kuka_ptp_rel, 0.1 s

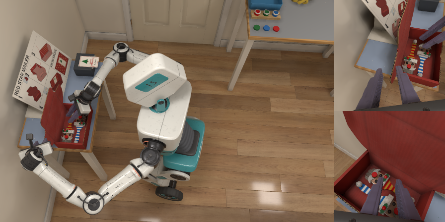R joints 89 13 -77 98 -118 76 48, 533 93 934, 51 38 -78, 60 -80 0, 27. L joints 95 58 -66 79 -72 85 -29, 574 283 1032, 35 -51 -78, -82 -57 1, 30. Torso joints 244. Base. Camera -94 623 2422, 8 -42 -90, -97 -24 2

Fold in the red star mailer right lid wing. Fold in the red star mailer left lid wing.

R: PTP_REL {A1 0.36, A2 2.88, A3 2.24, A4 -1.39, A5 5.19, A6 -0.75, A7 -8.22}
R: GRIP(30.2)
